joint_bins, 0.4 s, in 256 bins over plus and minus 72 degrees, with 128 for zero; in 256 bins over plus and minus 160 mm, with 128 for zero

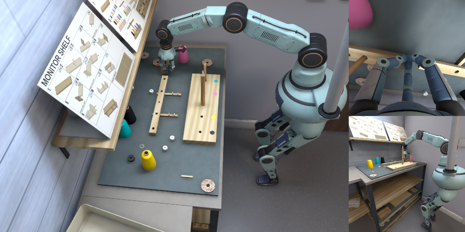R joints 12 55 51 2 66 -82, 648 -134 912, 1 0 -100, 35 94 1, 0, tips 0 -8 146, 7 2 146, -3 6 145. Torso joints 283. Base. Camera 462 1076 2053, 9 -61 -79, -100 -6 -8

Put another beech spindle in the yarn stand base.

131 118 129 131 133 147 54 128 120 129 138 134 130 118 132 130 128 128 128 128
